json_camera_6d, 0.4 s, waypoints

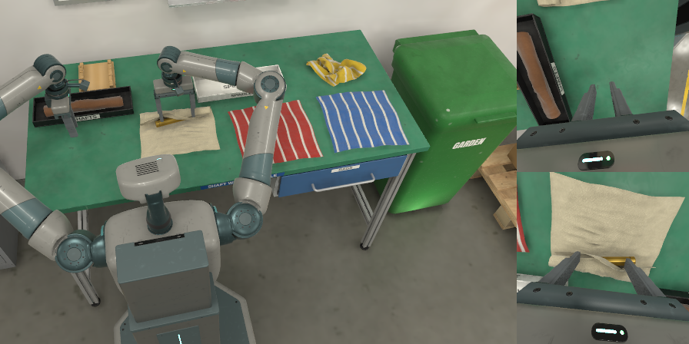R -299 -210 1760, -5 60 80, -97 17 -18, 104. L -619 -144 1598, -4 60 80, 24 78 -58, 32. Base. Camera 2195, 5 -60 -80
{"right": {"position": [-0.299, -0.210, 1.760], "rotation": [0.243, 0.783, -0.573, -0.969, 0.168, -0.181], "gripper": 0.104}, "left": {"position": [-0.619, -0.144, 1.598], "rotation": [0.971, -0.162, 0.176, 0.235, 0.783, -0.575], "gripper": 0.032}, "base": [0.000, 0.000, 0.000]}

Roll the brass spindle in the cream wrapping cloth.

{"right": {"position": [-0.291, -0.178, 1.750], "rotation": [0.243, 0.781, -0.576, -0.969, 0.168, -0.182], "gripper": 0.104}, "left": {"position": [-0.618, -0.144, 1.598], "rotation": [0.971, -0.160, 0.178, 0.235, 0.785, -0.574], "gripper": 0.032}, "base": [0.000, 0.000, 0.000]}
